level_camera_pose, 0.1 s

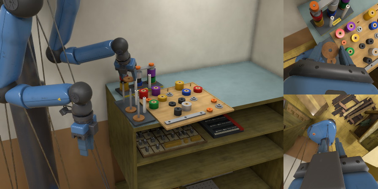R -203 684 915, 0 100 0, -35 0 -94, 30. L -72 645 1458, 14 88 46, 96 0 -28, 55. Base. Camera 808, -1 46 89, 100 1 0
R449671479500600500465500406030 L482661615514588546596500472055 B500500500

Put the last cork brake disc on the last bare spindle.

L476662615513588546596500473049
